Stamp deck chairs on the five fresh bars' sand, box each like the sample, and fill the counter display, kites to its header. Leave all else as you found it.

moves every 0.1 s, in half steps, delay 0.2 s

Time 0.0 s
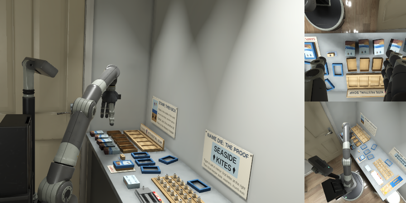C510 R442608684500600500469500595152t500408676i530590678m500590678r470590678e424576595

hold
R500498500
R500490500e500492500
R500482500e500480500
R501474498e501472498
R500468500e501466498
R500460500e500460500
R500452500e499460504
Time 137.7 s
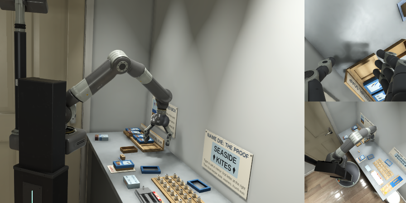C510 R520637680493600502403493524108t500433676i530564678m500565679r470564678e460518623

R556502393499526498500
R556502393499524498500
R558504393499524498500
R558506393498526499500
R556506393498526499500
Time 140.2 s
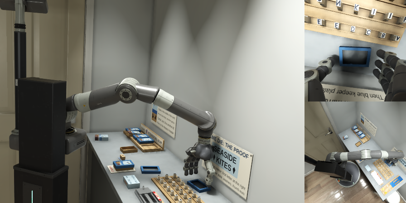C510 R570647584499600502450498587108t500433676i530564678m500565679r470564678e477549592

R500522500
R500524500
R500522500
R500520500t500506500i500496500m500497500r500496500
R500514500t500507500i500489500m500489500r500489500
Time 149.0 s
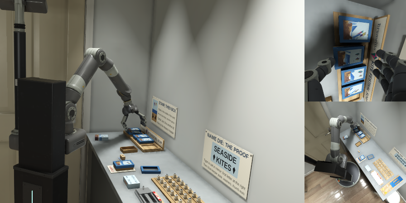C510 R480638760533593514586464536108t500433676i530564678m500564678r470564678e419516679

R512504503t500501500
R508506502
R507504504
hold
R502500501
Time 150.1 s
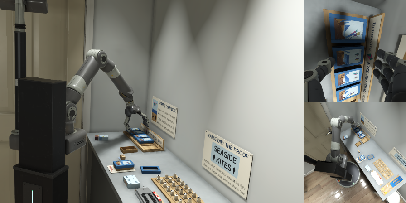C510 R484639762534593515585463536108t500433676i530564678m500564678r470564678e420518681

R409492467494510515500m500496500
R393498461493510519500r500496500
R383506458493510519500i500499500m500500499r500499500
R381512456492510521500i500499500m500499500r500499500
R381520456492512521500i500498500r500498500e487482480
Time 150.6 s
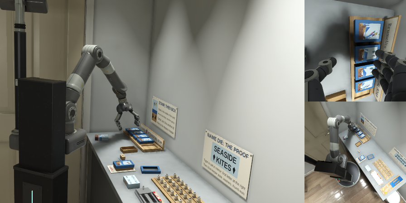C510 R464636755525596509591473532101t500437676i530561678m500561678r470561678e414511675

R385526457492512521500t500504500i500496500m500497500r500496500e490488485
R398528462495510519500t500501500i500499500m500499500r500499500
R413530468495508517500i500501500r500501500
R440524478496504514500t500499500
R464518486498502508500
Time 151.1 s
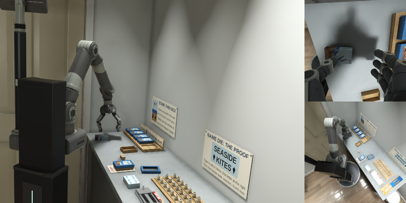C510 R432642743508600502597491523097t500439676i530558678m500559678r470558678e408507670

R485508494
hold
hold
hold
hold
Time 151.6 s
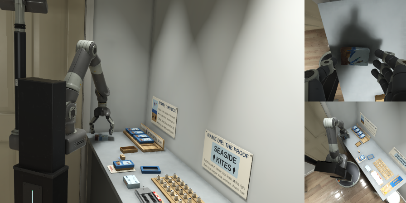C510 R423646739502600500598498521098t500439676i530559678m500559678r470559678e407507670

R499508502
R499518504499500502500
R499524502
R500524500
R500522500
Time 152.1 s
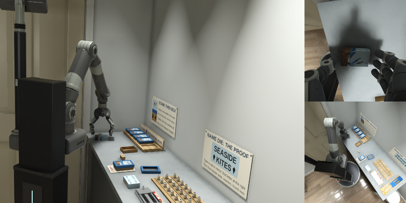C510 R423648740502600500598498521098t500439676i530559678m500559678r470559678e408508672

R500520500t500505500i500496500m500496500r500495500
R500514500t500512500i500488500m500488500r500488500
R500506500t500503500i500499500m500499500r500498500
Rt500497500i500498500m500498500r500498500
Rt500499500i500499500
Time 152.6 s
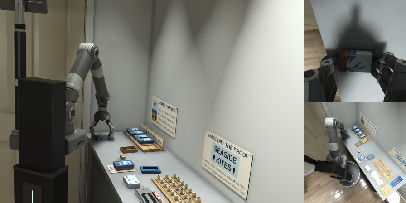C510 R423653740501600500598499521089t500443676i530555678m500555678r470555678e409510675

Rt500503500i500496500m500496500r500496500
Rt500507500i500495500m500495500r500495500
hold
Rt500508500i500495500m500495500r500494500
Rt500508500i500495500m500495500
hold
R502498501t500509500
R502488499
R505474495
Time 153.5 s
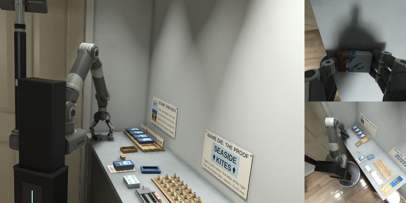C510 R423653740501600500598499521086t500443676i530552678m500552678r470552678e409510675

R517456482500498500500
R534444466500496500500
R560450446500492500500
R579464428500490500500
R588480420500490500500
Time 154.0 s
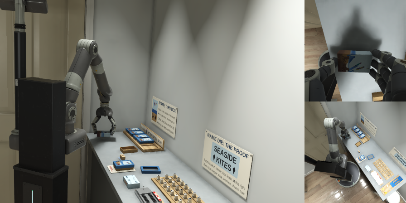C510 R429643734502600501597498523086t500443676i530552678m500552678r470552678e409505668

R588490418498490499500
R588498418498488499500
R588502418500488500500
R589506416500490500500
R586510420498490499500
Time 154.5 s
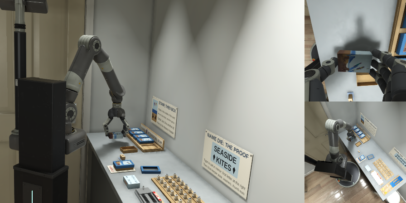C510 R453640712502600501594498534086t500443676i530552678m500552678r470552678e415500654

R575512429498490499500
R564510440498492499500
R544506458
R525504476501498498500
R511502490
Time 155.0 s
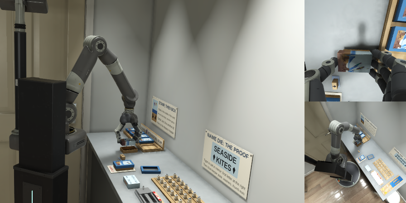C510 R473642692501600501591499542086t500443676i530552678m500552678r470552678e424500647

hold
R500500500498500499500
hold
hold
R498502501
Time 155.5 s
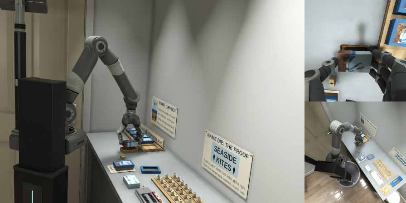C510 R476643690502600500590498543086t500443676i530552678m500552678r470552678e425500646

R497506503500498500500
R497510505
R497512505502498501500
R497512503
R500512500
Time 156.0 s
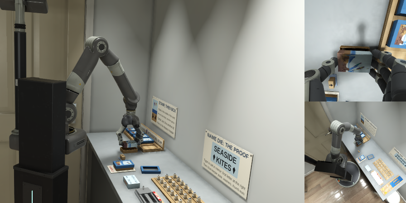C510 R475645691502600500590498544086t500443676i530552678m500552678r470552678e426501647

R500514500e514506502
R500516500
R501514498
R498514499
R494512498
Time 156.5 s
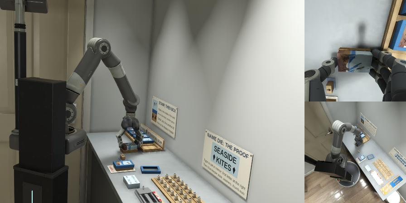C510 R475649691501600501590498544086t500443676i530552678m500552678r470552678e429502648

R493510496t500506500i500496500m500496500r500496500
Rt500502500i500499500m500499500r500499500
R498500499t500499500i500501500m500501500r500501500
Rt500498500i500502500m500502500r500502500
Rt500497500i500503500m500503500r500504500
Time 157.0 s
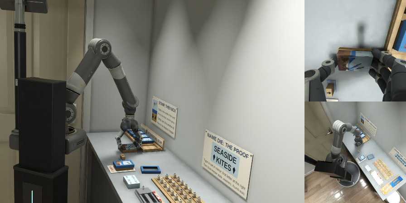C510 R474651691501600501590498544087t500442676i530552678m500552678r470552678e430503649

Rt500496500i500504500m500505500r500505500
Rt500493500i500509500m500509500r500509500
Rt500495500m500507500
Rt500497500
hold
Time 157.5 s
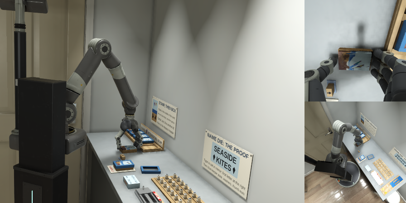C510 R474651691501600501590498544100t500437676i530559678m500560678r470560678e430503649

R500502500
R499510502
R501518502t500507500i500496500m500497500r500496500
R501514502500502500500t500508500i500489500m500489500r500488500
R500508500t500506500i500489500
R500502500t500499500i500502500m500502500r500502500
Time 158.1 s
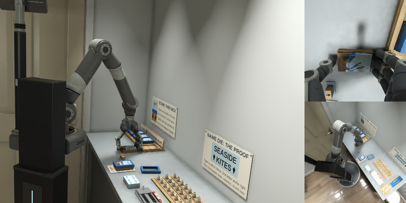C510 R474653691501600501590498544102t500436676i530562678m500562678r470562678e431504650

Rt500503500i500503500m500504500r500503500
Rt500507500i500502500m500502500r500502500
Rt500506500i500499500m500499500r500499500
Rt500507500i500496500m500496500r500496500
Ri500495500r500495500
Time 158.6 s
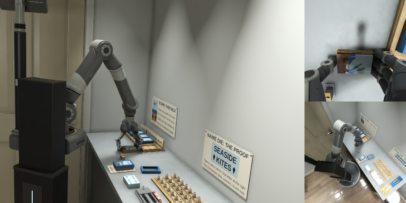C510 R474654691501600501590498543095t500441676i530558678m500559678r470558678e432505651

hold
Rt500506500
Rm500497500
Rt500507500
R500498500
R500486500
R504468501
R515446506498500501500
R534432513
R566442526497504505500
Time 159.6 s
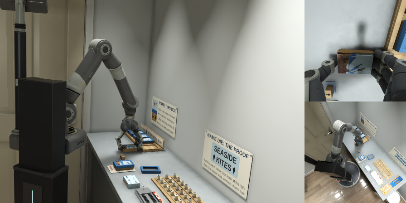C510 R474651691501600501590498543092t500442676i530557678m500557678r470557678e430503649

R592466537496506507500
R601494542497504510500
R592508537498504508500
R564510525499504504500
R537506516499502502500
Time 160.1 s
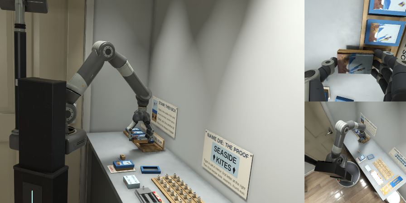C510 R493640699496600498591505541092t500442676i530557678m500557678r470557678e437508651

R517502507
hold
hold
hold
R496506501
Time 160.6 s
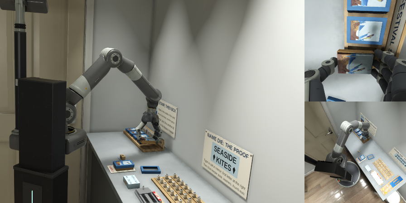C510 R503641703493600497592508539092t500442676i530557678m500557678r470557678e444515655

R492514500501498498500
R492518498
R496518499500500500500
R500516500
R502516501
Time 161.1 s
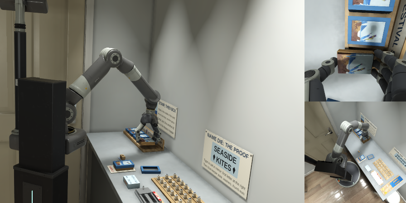C510 R502644703494600498592506540092t500442676i530557678m500557678r470557678e444515656

R500514500
R500514500t500505500i500497500r500497500
R500510500t500502500i500499500m500499500r500499500
R500506500t500499500i500501500m500501500r500501500
Rt500498500i500503500m500503500r500503500
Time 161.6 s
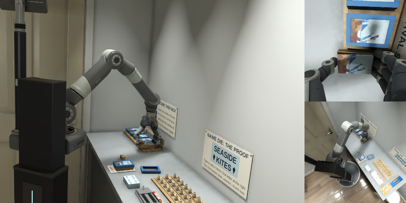C510 R502649703494600497592507539092t500442676i530557678m500557678r470557678e446517657

Rt500497500i500504500m500504500r500504500
Rt500497500i500505500m500504500r500505500
Rt500497500m500502500r500505500
Ri500504500
R500500500i500504500r500504500
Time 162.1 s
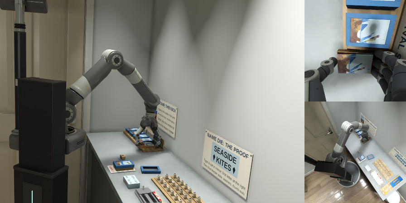C510 R502649703494600498592506539100t500438676i530560678m500561678r470559678e446517657

R500490500
R498476499t500496500i500504500m500503500r500505500
R500468494i500501500r500502500
R500470484
R506480456500504500500
R510486426501508498500
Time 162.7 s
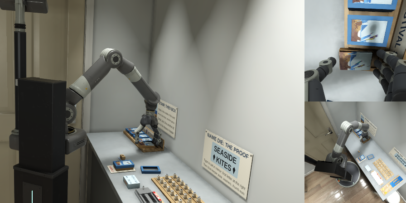C510 R502645702494600498592506539105t500435676i530565678m500563679r470565678e444515656

R511490397501510498500
R511494381501510498500e491472440
R513500373501510498500
R514502371501512496500
R514504371501512496500
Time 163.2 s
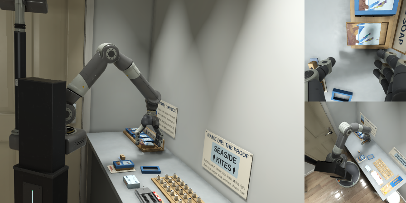C510 R504641680496600499594505533107t500434676i530565678m500564678r470565678e441508644

R514506371499512498500
R513510373499512498500
R512514377501510498500
R512514387501510496500
R509514403499508498500
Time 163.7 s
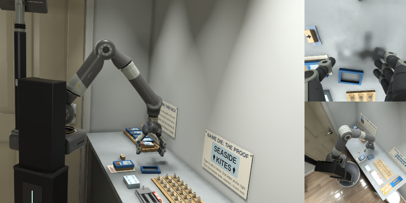C510 R508643645499600500597501522107t500434676i530565678m500564678r470565678e440504630

R507512434499506498500
R507508460499504498500
R501504482
hold
hold
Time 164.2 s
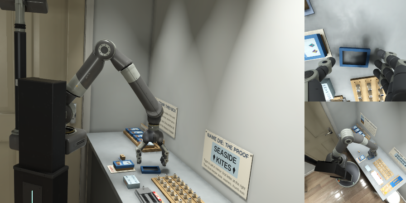C510 R510646622501600501599499516107t500434676i530565678m500564678r470565678e442504622

hold
R501504502
R501508502
R499510502
R500510500
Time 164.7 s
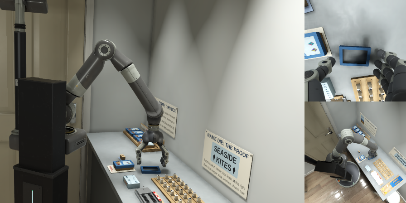C510 R510647621501600500599499516107t500434676i530565678m500564678r470565678e443505622

R500514500
R500518500
R500522500
R500520500
R500520500
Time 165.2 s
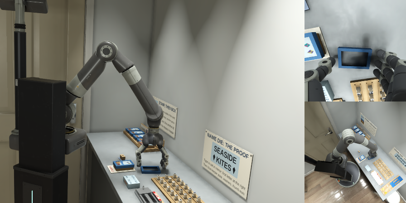C510 R511650622501600500599499516107t500434676i530565678m500564678r470565678e445506622

R498520499t500506500i500496500m500497500r500496500
R498514499i500488500m500489500r500488500
R500506500t500506500
Rt500508500i500495500m500496500r500495500
Rt500499500i500501500m500501500r500501500
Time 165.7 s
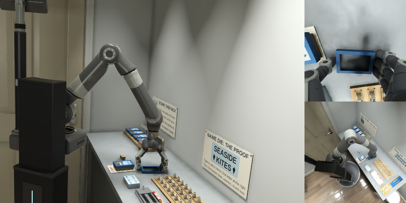C510 R510656622501600500599499516101t500436676i530560678m500561678r470561678e449509623

Rt500503500i500499500m500500499r500499500
Rt500505501i500498500m500499500r500497500
Rr500497500
Rt500508500i500495500m500496500r500495500
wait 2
Ri500495500m500496500
hold
R500500500
R500490500
R499474504
